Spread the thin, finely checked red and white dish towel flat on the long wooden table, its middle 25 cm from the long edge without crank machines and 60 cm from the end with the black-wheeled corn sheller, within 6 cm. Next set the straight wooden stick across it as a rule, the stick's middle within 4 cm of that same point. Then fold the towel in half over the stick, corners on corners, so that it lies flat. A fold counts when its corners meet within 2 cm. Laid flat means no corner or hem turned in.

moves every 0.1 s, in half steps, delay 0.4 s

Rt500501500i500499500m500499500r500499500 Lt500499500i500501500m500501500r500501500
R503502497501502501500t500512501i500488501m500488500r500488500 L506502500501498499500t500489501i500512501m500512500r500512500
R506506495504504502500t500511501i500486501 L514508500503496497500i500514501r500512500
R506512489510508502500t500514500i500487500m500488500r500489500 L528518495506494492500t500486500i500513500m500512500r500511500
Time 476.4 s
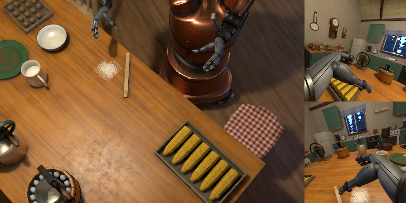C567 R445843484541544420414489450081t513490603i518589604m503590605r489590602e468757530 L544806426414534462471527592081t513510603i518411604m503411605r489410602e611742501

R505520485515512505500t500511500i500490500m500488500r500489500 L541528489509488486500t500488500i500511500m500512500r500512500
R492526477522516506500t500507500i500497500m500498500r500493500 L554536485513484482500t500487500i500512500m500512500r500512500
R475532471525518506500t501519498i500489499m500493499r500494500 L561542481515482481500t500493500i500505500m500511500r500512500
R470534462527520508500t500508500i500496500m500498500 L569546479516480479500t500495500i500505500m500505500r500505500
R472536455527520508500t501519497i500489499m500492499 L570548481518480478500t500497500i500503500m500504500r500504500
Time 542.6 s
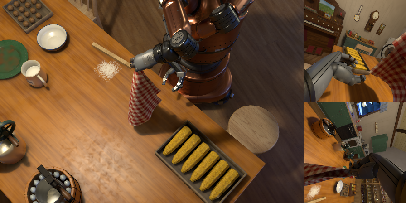C567 R485773401469590530410482460000t515537604i519544606m504537605r489538602e516767467 L515860423444526421418500558038t513486604i518436605m503435606r489435602e569796466

hold
L497500494
L492500486500502500500
L485502473
L481502463500504500500
L477504458500504500500
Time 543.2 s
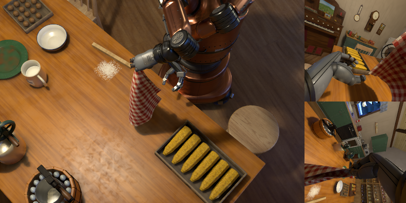C567 R485773401469590530410482460000t515537604i519544606m504537605r489538602e516767467 L514860423444526421418500558038t513486604i518436605m503435606r489435602e569796465

L473504457500504500500
L473502460
L474502464
L477502470
L481500474
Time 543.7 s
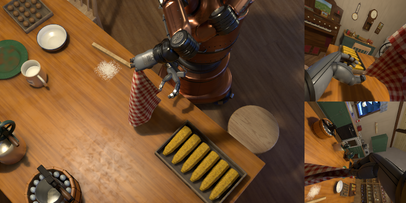C567 R485773401469590530410482460000t515537604i519544606m504537605r489538602e516767467 L509861413442526423420500560038t513486604i518436605m503435606r489435602e568799465

L486500483
L492500488
hold
hold
hold
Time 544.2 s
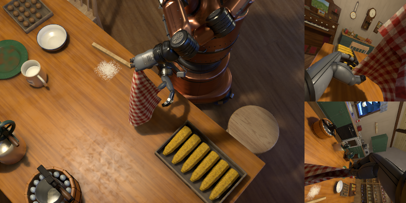C567 R485773401469590530410482460000t515537604i519544606m504537605r489538602e516767467 L503862405441526423420500561038t513486604i518436605m503435606r489435602e565803466

Lt500495500i500505500m500505500r500505500
hold
Lt500495500i500505500m500506500r500505500
Lt500496500i500505500m500506500r500505500
Lt500496500i500505500m500506500r500504500
Lt500496500i500505500m500506500r500504500
Lt500496500i500505500m500506500r500504500
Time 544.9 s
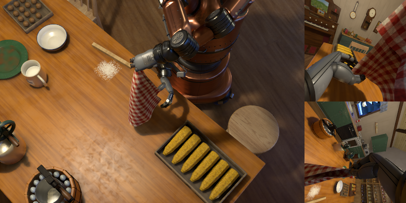C567 R485773401469590530410482460000t515537604i519544606m504537605r489538602e516767467 L502862404441526423421500561030t513482604i518440605m503440606r489439602e565804466

Lt500496500i500505500m500506500r500504500
Lt500496500i500506500m500506500r500504500
Lt500495500i500506500m500506500r500505500
Lt500495500i500506500m500506500r500505500
Lt500495500i500506500m500505500r500505500
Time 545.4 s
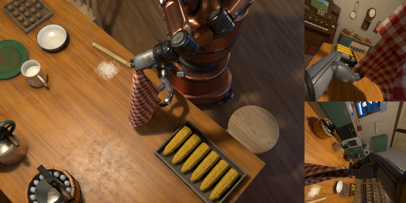C567 R485773401469590530410482460000t515537604i519544606m504537605r489538602e516767467 L502862404441526423421500561016t513476605i518447605m503449606r489446602e565804466

Lt500495500i500506499m500506499r500505500
Lt500495500i500507498m500506499r500505500
Lt500495499r500505500
Lt500493499r500505500
Lt500493498i499503499r500505500
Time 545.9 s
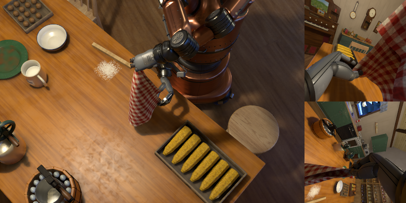C567 R485773401469590530410482460000t515537604i519544606m504537605r489538602e516767467 L502862404441526423421500561001t513470605i518456606m503457606r489453602e565804466

Lt501489496i499505498m501504498
Lt502485495i499508497m501505497
Lt502485495
hold
hold
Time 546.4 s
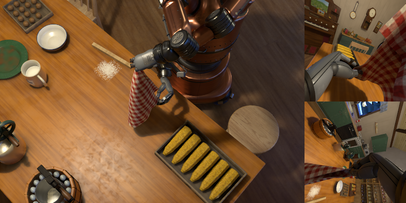C567 R485773401469590530410482460000t515537604i519544606m504537605r489538602e516767467 L502862404441526423421500561000t512469605i518457606m503460606r489460602e565804466

hold
hold
hold
hold
hold
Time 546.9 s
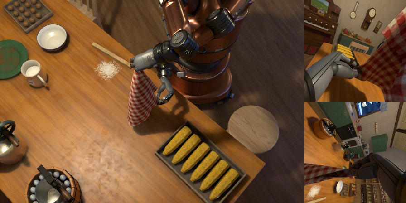C567 R485773401469590530410482460000t515537604i519544606m504537605r489538602e516767467 L502862404441526423421500561000t512468605i519458606m503460606r489461602e565804466

hold
hold
hold
hold
R494498497500498500500 L500494500500502497500
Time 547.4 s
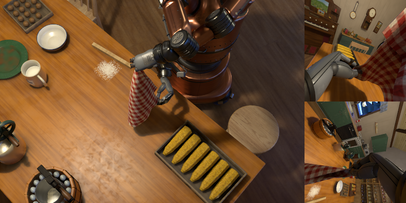C567 R485773401469590530410482460000t515537604i519544606m504537605r489538602e516767467 L502862404441526423421500561000t512468605i519458606m503460606r489461602e565804466

R487496495499496501500 L503486497500504494500
R479496495496492501500 L504478493500506489500
R472494493494486503500 L505468490502506484500
R461492490491482503500 L506460489503510480500
R451492486489478505500 L509452486504512475500
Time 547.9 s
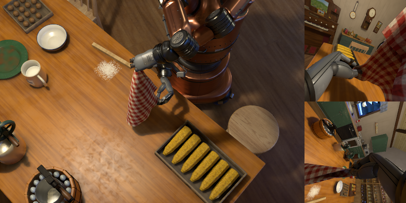C567 R484773400468590530410482459000t515537604i519544606m504537605r489538602e516767467 L502861404441527424421501561000t512468605i519458606m503460606r489461602e566802465

R445492483487474507500 L510444482504514472500
R443492483486472505500 L509440480504514469500
R441496481484472504500 L509440480502514468500
R441502478484472504500 L508444482502514468500
R443508474481470504500 L508448479501512466500
